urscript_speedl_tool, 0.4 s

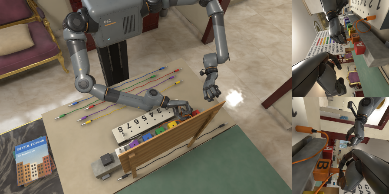R 247 895 414, 53 42 -73, 84 -31 44, 0, tips 16 37 108, 24 53 109, 6 45 64, -13 41 57. L 396 853 508, 52 42 -74, 71 27 65, 13, tips 17 -26 108, 26 -67 109, 6 -44 75, -13 -41 67. Base. Camera 1896, 3 86 52, 100 -3 0

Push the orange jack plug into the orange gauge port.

speedl(in_tool([0.012, -0.005, 0.007, 0.00, 0.00, 0.00]), a=5) # right
rq_move(255) # right
set_thumb([0.000, 0.000, 0.000]) # right
set_index([0.000, 0.000, 0.000]) # right
set_middle([0.000, 0.000, 0.000]) # right
set_ring([0.000, 0.002, -0.002]) # right
speedl(in_tool([0.000, 0.000, 0.000, 0.00, 0.00, 0.00]), a=5) # left
rq_move(221) # left
set_thumb([0.000, 0.000, 0.000]) # left
set_index([0.000, 0.000, 0.000]) # left
set_middle([0.000, 0.000, 0.000]) # left
set_ring([0.000, 0.000, 0.000]) # left
set_base([0.000, 0.000, 0.000])
